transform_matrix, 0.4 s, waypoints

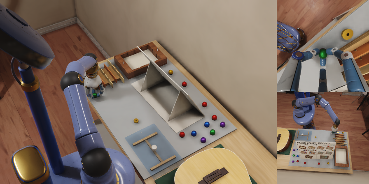R 304 541 30, 0 0 -100, 94 34 0, 21, tips 0 -19 146, 16 9 146, -16 9 146. Base. Camera -175 -678 1441, 36 58 -73, 85 -53 0
matrix: -0.342 0.940 0.002 0.304 0.940 0.342 -0.001 0.541 -0.002 0.002 -1.000 0.030; gripper: 0.021; thumb: 0.000 -0.019 0.146; index: 0.016 0.009 0.146; middle: -0.016 0.009 0.146
base: 0.000 0.000 0.000

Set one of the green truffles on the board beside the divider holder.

matrix: -0.342 0.940 0.003 0.305 0.940 0.342 0.000 0.541 -0.001 0.002 -1.000 0.030; gripper: 0.024; thumb: 0.000 -0.021 0.146; index: 0.017 0.010 0.146; middle: -0.017 0.009 0.146
